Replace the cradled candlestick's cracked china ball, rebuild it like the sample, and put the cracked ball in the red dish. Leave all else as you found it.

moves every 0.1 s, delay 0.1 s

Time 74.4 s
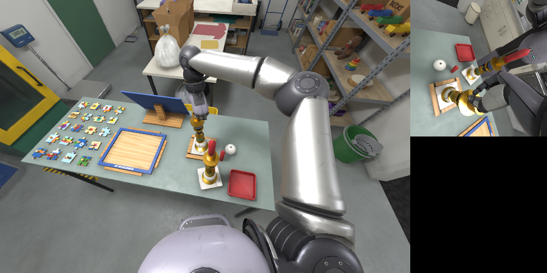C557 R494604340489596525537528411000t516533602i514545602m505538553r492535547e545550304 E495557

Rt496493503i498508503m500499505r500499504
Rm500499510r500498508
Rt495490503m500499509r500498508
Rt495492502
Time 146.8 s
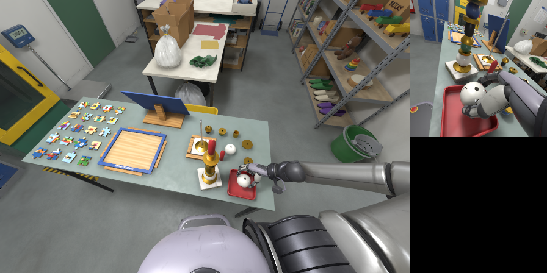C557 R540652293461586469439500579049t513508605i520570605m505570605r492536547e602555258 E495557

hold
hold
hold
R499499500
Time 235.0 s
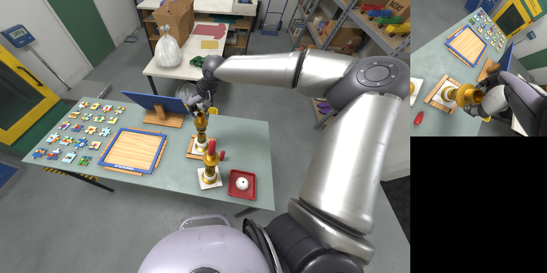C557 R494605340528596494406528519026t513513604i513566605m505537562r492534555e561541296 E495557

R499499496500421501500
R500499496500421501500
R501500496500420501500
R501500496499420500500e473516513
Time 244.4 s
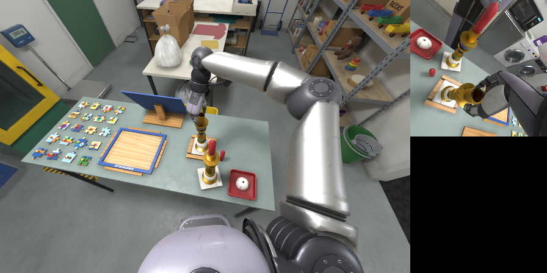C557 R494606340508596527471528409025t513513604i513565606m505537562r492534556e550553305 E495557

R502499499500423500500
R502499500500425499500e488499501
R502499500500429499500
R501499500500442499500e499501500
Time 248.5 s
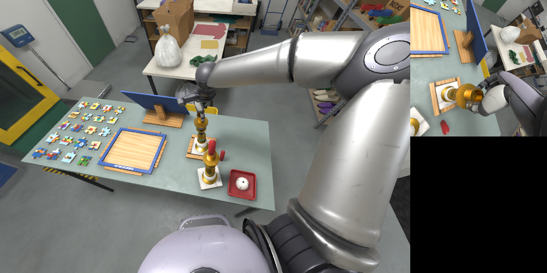C557 R494606341503596472488528595016t512519604i513559605m505538552r491536547e547523287 E495557

R502499498501576499500e449483487
R502499497500576499500
R501499497500575499500
R501499496500575500500
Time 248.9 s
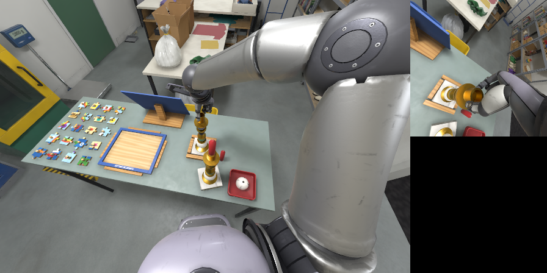C557 R495606341482596479563528573017t513519604i513559605m505538552r491537547e532519283 E495557

R500499496500575500500e463508501
R499499495500575500500e470511505
R499499496500573499500e475514508
R498499496500570500500e480514509
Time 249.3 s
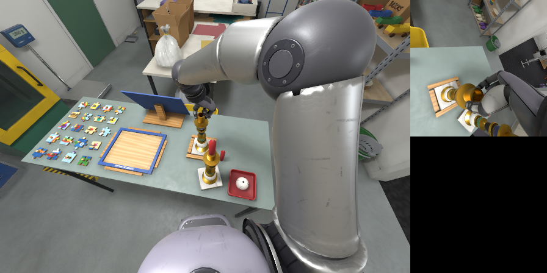C557 R495606340472596499596528504017t513519604i513559605m505538552r491537547e521521284 E495557

R498499496500560500500e486512508
R498499497499547500500
R498499498499531500500
hold
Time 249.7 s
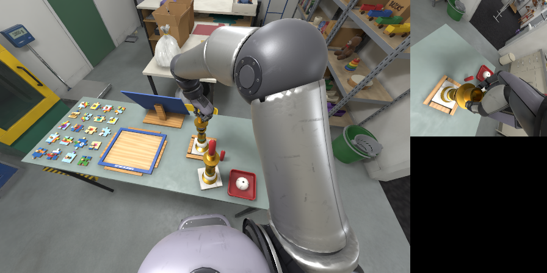C557 R494606340477596514583527451016t513519604i513559605m505538552r491537547e517525286 E495557

hold
hold
hold
hold
R499499499501492500500t501507499i500493499
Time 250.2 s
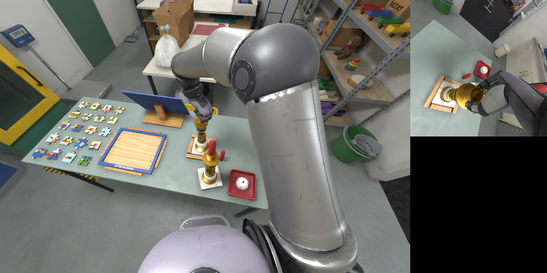C557 R494606340478596515579527446016t513519604i513559605m505538552r491537547e517525287 E495557

R500499500501482500500t500499500i500499500
R500499500500464500500t500498500i500501500
R500499501500448500500t500497500i501503500e512489493
R500499502500434500500t500496500i501503500
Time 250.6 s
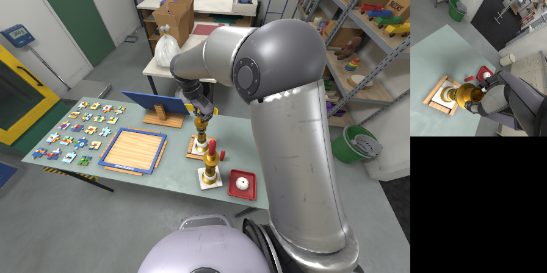C557 R494606340474596508592527473020t514517604i513561606m505538552r491537547e518523285 E495557

R500499503500427500500t499496500i500504500m500499502r500499502
R499499503500423500500m500499506r500499504e531488495
R498499502500421500500m500498506r500499504
R497499502500421500500m500499506r500499505
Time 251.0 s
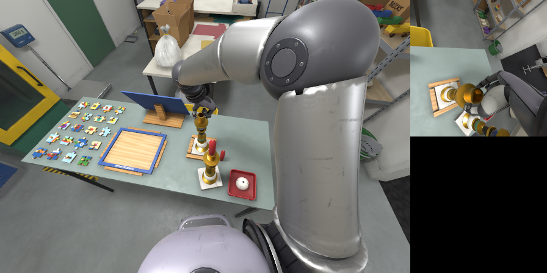C557 R495606341476596486582528549025t513513604i513565606m505536557r491535550e527519283 E495557

R497499501500421500500m500500505e547500504
R496499501500421500500r501499504
R496500500500421500500m500501502
R496500500501421500500e556525517
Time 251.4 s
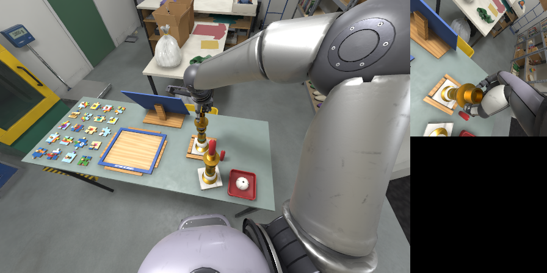C557 R494606341496596472515529595025t513513604i513565606m505536562r492534555e542521286 E495557

R496499499501421501500e556534520
R497499499501421501500e551542522
R498499499501422500500
R499500498501422500500
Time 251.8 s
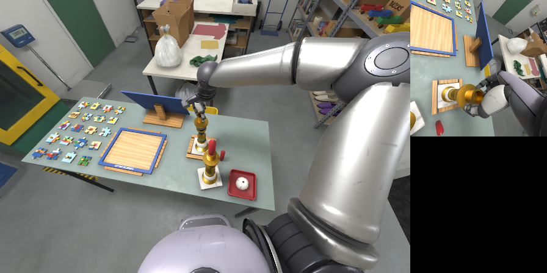C557 R493606340518596479437528573025t513513604i513565606m505537562r492534555e557532292 E495557

R498500497500421500500e518546521
R498499496500420501500
R499499496500420501500
R500499496500420501500
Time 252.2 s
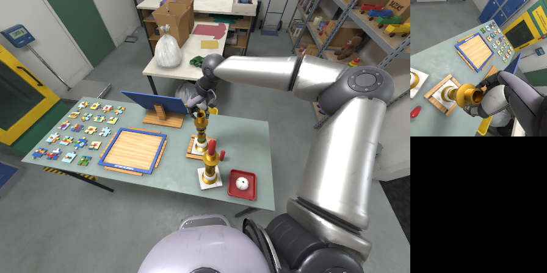C557 R494606340528596500404528499025t513513604i513565606m505537562r492534555e561545298 E495557

R500500496500420501500e480524517
R500500496500420500500e475521516
R500500496500421500500
R501499497500421500500
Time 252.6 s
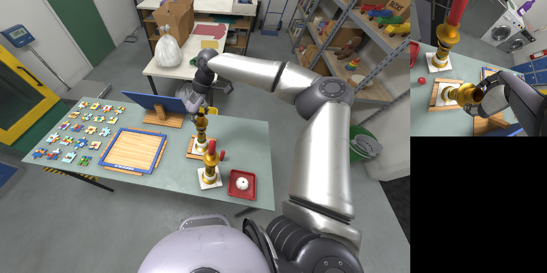C557 R494606340518596522439528426025t513513604i513565606m505537562r492534555e555552303 E495557

R502499498499421500500
R502499498499421500500e477505506
R502499499499421500500
R502499499500423500500
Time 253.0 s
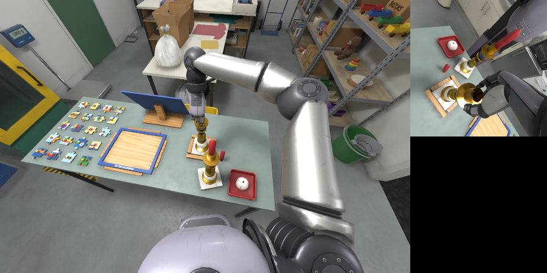C557 R494606340495596527518528406025t513513604i513565606m505537562r492534555e547554306 E495557

R502499500500428499500
R502499500500441499500e497498500
R501499500500457499500
R500499500500474500500
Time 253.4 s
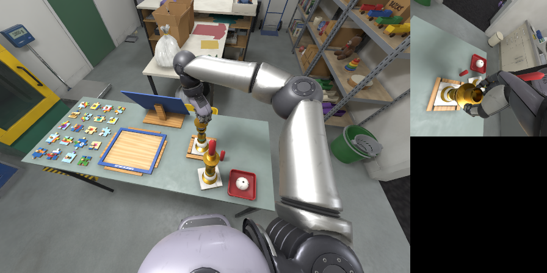C557 R494606340479596518574528439025t513513604i513565606m505537562r492534555e546553306 E495557

hold
hold
hold
hold
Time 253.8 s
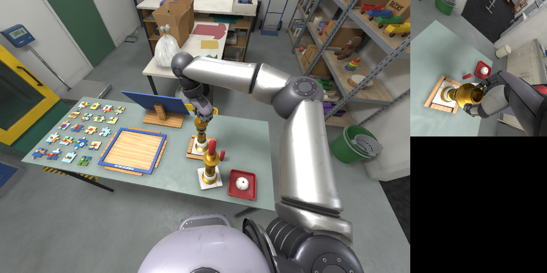C557 R494606340477596515580528447025t513513604i513565606m505537562r492534555e546553305 E495557

hold
Rt499508500i500491500
Rt499512500i500487500
hold
Rt501500500i500496499
Rt501505498i502491497m500500499r500500499
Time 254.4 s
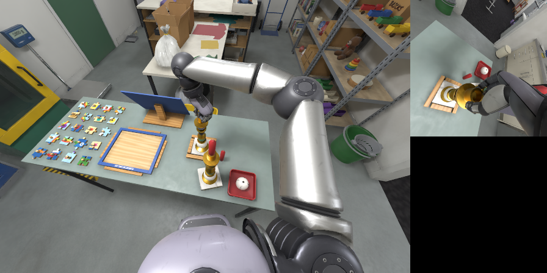C557 R494606340477596515580528447017t512518605i512560606m505537562r492534555e546553305 E495557

Rt501511497i502486496m500500497r500500497
R498500499500504500500t501514497i502485496
R498499499500511500500t501515497i502485496m500500497
R498499498500525500500m500500497r500500498
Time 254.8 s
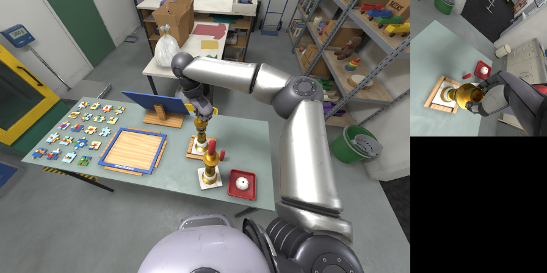C557 R494606340477596516578528444016t512519604i512559605m506537559r492534553e546553306 E495557

R497499498500541500500r500500498
R497500497500556500500m500500497r500500498e502504501
R496500498500567500500
R496500498500573500500t502514497m500500498r500500498
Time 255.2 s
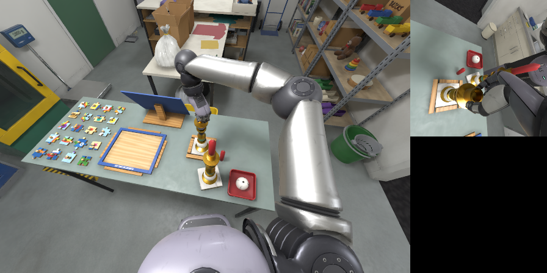C557 R494606340489596525539528412016t512519604i513559605m506537556r492534551e546553306 E495557

R495500499500575500500m500500498e516501498
R496499500500576500500e521499496
R496499501500576500500m500501498r500501498e524497494
R496499501500576500500e526493491
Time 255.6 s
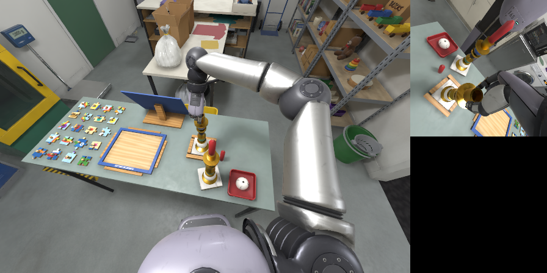C557 R494606340511596526462528412016t512519604i513559605m506537554r492534549e552553305 E495557

R497499502500576500500e527490489
R497499502500576501500
R498499502500576501500r499501499
R499500502500576501500
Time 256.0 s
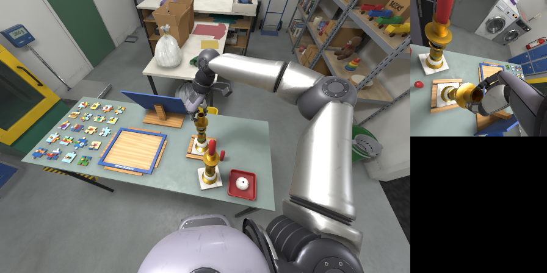C557 R493606340527596509409528469017t512519605i513558605m506538553r492535547e559549301 E495557

R499500502500576501500e511470482
R500499502500576501500
R501499502500576501500
R501499501500576501500e481457479
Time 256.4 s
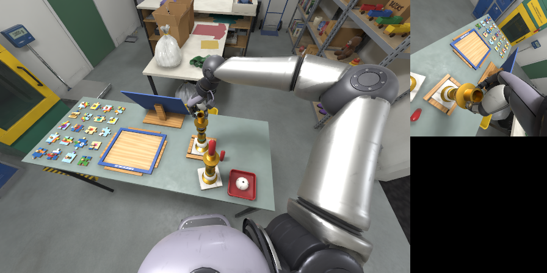C557 R493606340525596486416528547017t512519604i513558605m506538553r491536547e561538295 E495557

R502499501500577500500
R502499500501577500500e460459479
R503499500501577500500
R503499499501577499500t504514496
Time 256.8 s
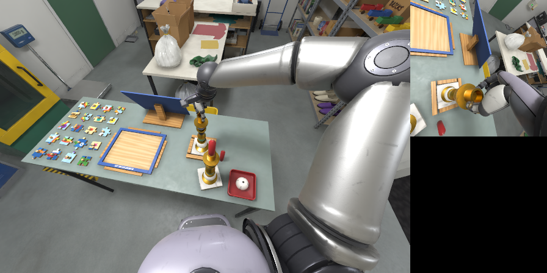C557 R494606341506596473478528594017t511519604i513559605m506538553r491536547e550525288 E495557

R503499498500577499500e447478485
R502499497500575499500
R501499497500573499500e454494493
R500499497501563499500
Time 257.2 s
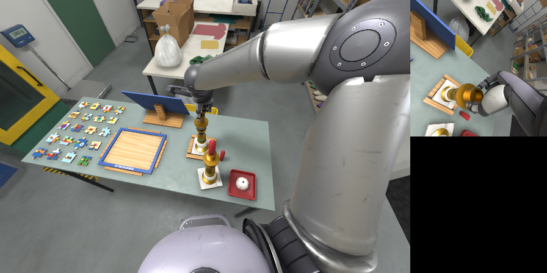C557 R494606341484596477554528579017t513519604i513559605m506538553r491536547e534519284 E495557

R499499497500549499500
R499499497500532499500
R499499498500518500500
hold
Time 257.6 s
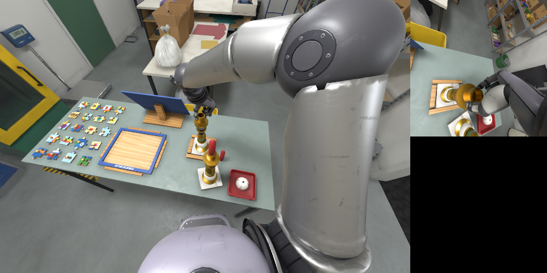C557 R495606340476596487583527548017t513519604i513558605m506538553r491536547e527519283 E495557

hold
hold
hold
R498499499500493500500t502511498i501489498
R498499499501484500500t500504499i500496499e509498499
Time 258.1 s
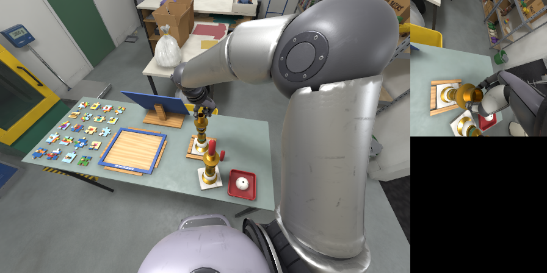C557 R494606340476596487584527546017t513519604i513559605m506538553r491536547e526519283 E495557

R498499500503469501500t500499500i500501500
R498499500505455501500t500497500i501502500e528494496
R498499500507443503500t500496500i501502500
R498499499507436504500t500495500i501503500
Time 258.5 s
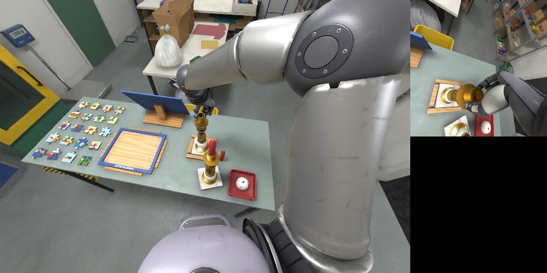C557 R494606341481597483563526573020t513517604i513561606m506538553r491536547e534518283 E495557

R498499499507433506500i500505500m500499504r500499504e559510506
R498499500506432507500m500498506
R498500500504431508500m500499507r500499504
R498500501503432509500m500500505r500499505
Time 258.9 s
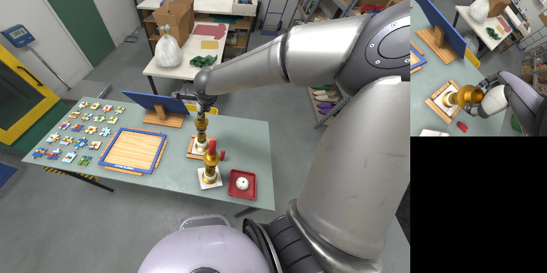C557 R494606340489597478495522597025t513513604i513566606m506536557r491535550e553523286 E495557

R500500502499435516500m500501504
R502500503493440523500r501499504
R503501504485444527500
R503502505479447529500
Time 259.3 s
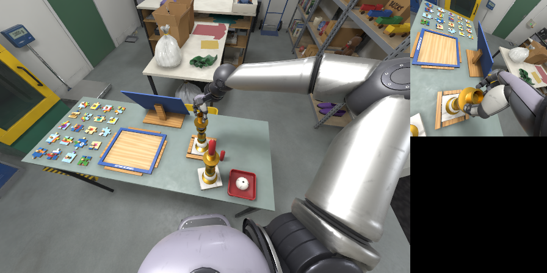C557 R493606341492594468430518570026t513513604i513566606m506537562r492534555e570546294 E495557

R500501504476453526500
R498501502475459522500
R496501499475465516500
R495501496476469511500
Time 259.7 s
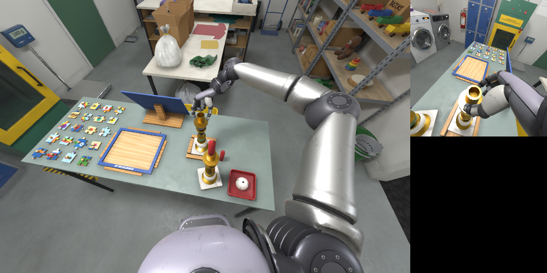C557 R494606341492580440403507523026t513513604i513566606m506537562r492534555e559564304 E495557

R495501495479475507500
R496501495483481505500
R497500495489488502500
hold
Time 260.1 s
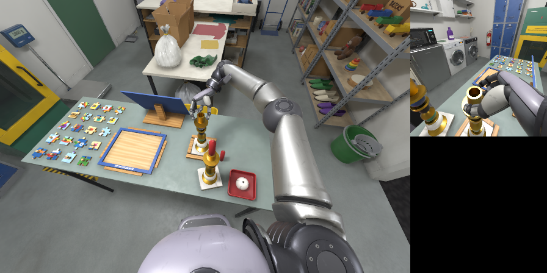C557 R493607340504564423400501495026t513513604i513566606m506537562r492534555e541572309 E495557

hold
hold
hold
R499499499500500500500
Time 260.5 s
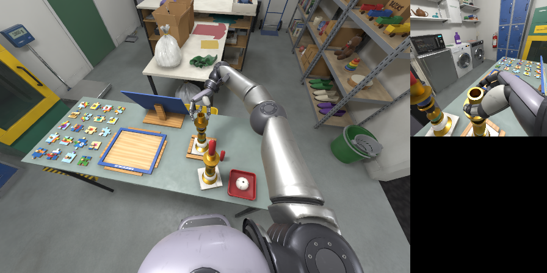C557 R493606339507561421400500492026t513513604i513566606m506537562r492534555e539573309 E495557

hold
hold
Rm499499501
Rt500504501i500496500
Rt500505501i500495500
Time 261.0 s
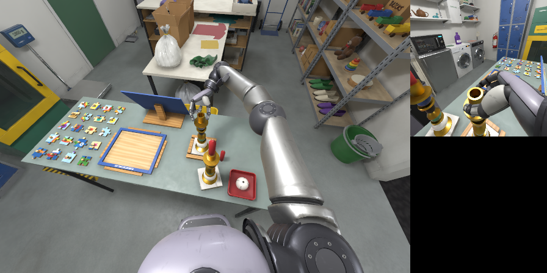C557 R493606339507561421400500492025t513513604i513566606m505536563r492534555e539573309 E495557

Rt500505500i500494500
Rt500505500i500494500m501501500
Rt499500500i499494500
Ri499494500
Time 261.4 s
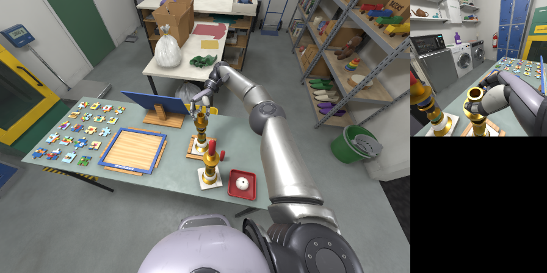C557 R493606339507561421400500492018t513517605i513559606m505537563r492534555e539573309 E495557

Ri500494500
Ri501493500
Rt500503499i500497499
Rt501519496i502484494m500500498r500500499
Rt503531489i505473486m500500497r500500497
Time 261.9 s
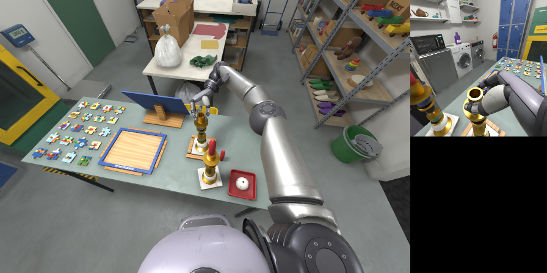C557 R493606339507561421400500492017t513516605i513554606m506537563r492534555e539573309 E495557

R500499499t504538484i507467481
R500499499t504540481i508465478m500500497
R500498497r500500498
R501498494m500500498r500500498
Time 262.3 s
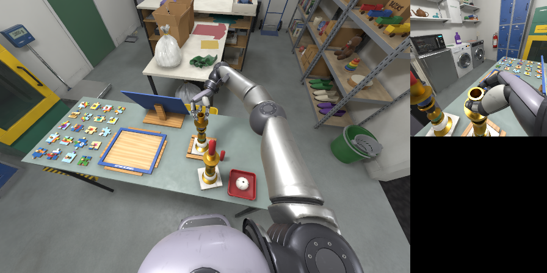C557 R493607339507561421400500492012t514520604i514551605m506538559r492534553e540573309 E495557

R501498494501505500500m500500498r500500498
R500498495501511500500m500500498r500500498
R500498496501522500500e551494491
R501498498501533500500m500499499r500500498e565495485
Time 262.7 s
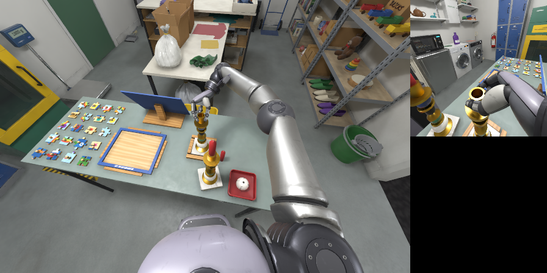C557 R493607338502561421400500498011t514521604i514550604m505540555r492534550e549571307 E495557

R501498499501542500500
R502497499501548500500i506470481m500498500r500501498
R502497498501551501500
R501497498501552501500
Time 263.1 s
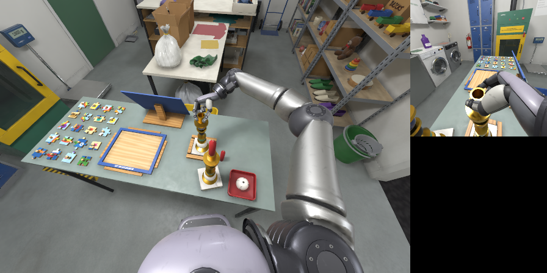C557 R492607338468562428409501541010t515522604i514548604m505540553r492534548e571569299 E495557

R501497498501552501500
R501498498501551500500i506470480m500498500r499501499
R500498497501549500500
R498497496501545501500
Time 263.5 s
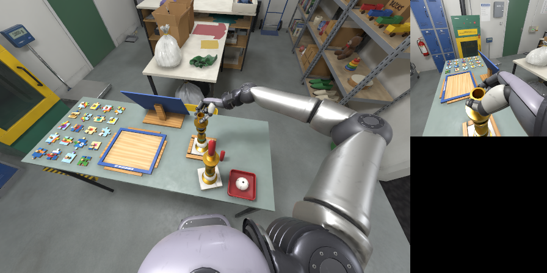C557 R491607340435562456445502583009t515522604i514548604m505540553r492535547e585561288 E495557

R497497495501543502500
R498496496501543501500
R502497498501541500500
R506498501502534498500
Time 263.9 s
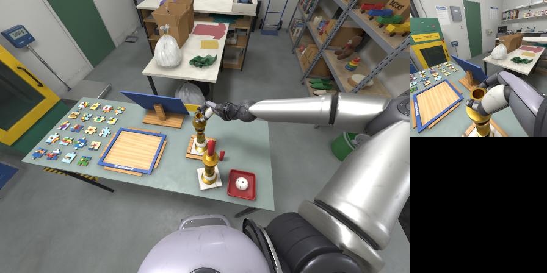C557 R489606339421560489487502599008t514522604i514547604m505539552r491536547e575537285 E495557

R507498501502524498500
hold
hold
R501497500
